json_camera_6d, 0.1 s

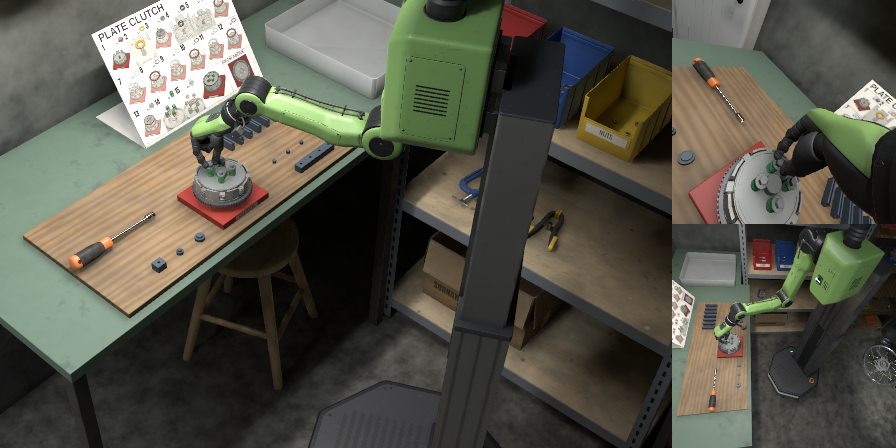R -282 -140 2080, -4 73 68, -95 -25 21, 0, tips 6 40 125, 24 54 125, 7 45 77, -10 41 68. Base. Camera 2317, 4 -73 -69
{"arm": {"position": [-0.282, -0.140, 2.080], "rotation": [-0.320, 0.640, -0.698, -0.947, -0.246, 0.208], "gripper": 0.000, "thumb": [0.006, 0.040, 0.125], "index": [0.024, 0.054, 0.125], "middle": [0.007, 0.045, 0.077], "ring": [-0.010, 0.041, 0.068]}, "base": [0.000, 0.000, 0.000]}

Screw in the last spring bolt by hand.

{"arm": {"position": [-0.282, -0.139, 2.080], "rotation": [-0.321, 0.641, -0.697, -0.946, -0.246, 0.209], "gripper": 0.000, "thumb": [0.011, 0.041, 0.124], "index": [0.020, 0.054, 0.124], "middle": [0.007, 0.045, 0.076], "ring": [-0.010, 0.041, 0.068]}, "base": [0.000, 0.000, 0.000]}
